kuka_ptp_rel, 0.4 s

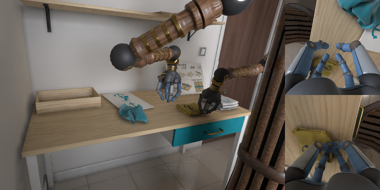R joints 50 53 -131 128 22 -88 -41, 402 -70 32, 26 0 -97, -68 71 -18, 0, tips 0 -11 180, 10 -1 177, -1 9 176, -12 -1 180. L joints 65 59 -111 128 53 -95 -45, 466 196 130, 0 1 -100, 39 92 1, 40, tips 0 30 179, 30 0 179, 0 -30 179, -30 0 179. Torso joints 490. Base. Camera -416 814 498, 85 -42 -32, -42 -90 7

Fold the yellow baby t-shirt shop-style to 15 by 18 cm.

R: GRIP(10.9)
R: SET_thumb({thumb_x 0.0, thumb_y -5.1, thumb_z 1.1})
R: SET_index({index_x 22.1, index_y -0.4, index_z 7.0})
R: SET_middle({middle_x -0.5, middle_y 20.6, middle_z 6.1})
R: SET_ring({ring_x -4.6, ring_y 0.2, ring_z 1.3})
L: GRIP(39.4)
